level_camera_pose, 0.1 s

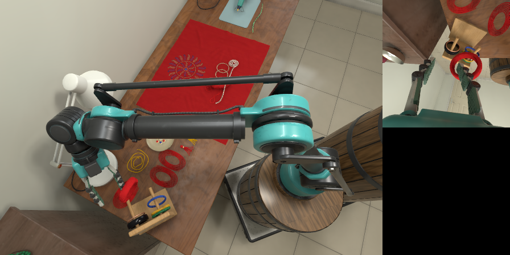R -271 688 53, 19 79 -58, 84 18 51, 59. Camera 967, -3 93 37, 100 3 0
R432672263519579442584518551059

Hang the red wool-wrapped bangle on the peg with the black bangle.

R432672263519579442584518551094
